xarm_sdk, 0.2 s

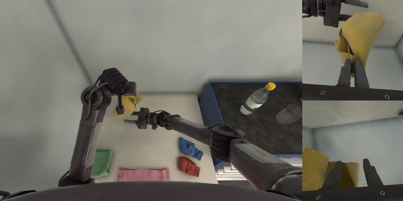R 517 135 932, 17 97 -19, -98 17 1, 40. L 530 114 1136, 48 0 -88, 1 100 0, 7. Base. Head 0 54. Camera 129 0 1642, 58 0 -82, 0 -100 0
right.set_servo_cartesian([516.7, 134.8, 931.7, 178.4, 78.8, -101.6])
right.set_gripper_position(307)
left.set_servo_cartesian([530.1, 113.8, 1136.3, 179.9, 28.6, 179.6])
left.set_gripper_position(51)
base.move(0.0, 0.0, 0.0)
head.move(0.0, 54.4)

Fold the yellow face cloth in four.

right.set_servo_cartesian([516.9, 134.6, 932.1, 178.3, 78.8, -101.6])
left.set_servo_cartesian([530.0, 113.9, 1136.4, 179.8, 28.6, 179.6])
left.set_gripper_position(58)
base.move(0.1, 0.0, 0.0)
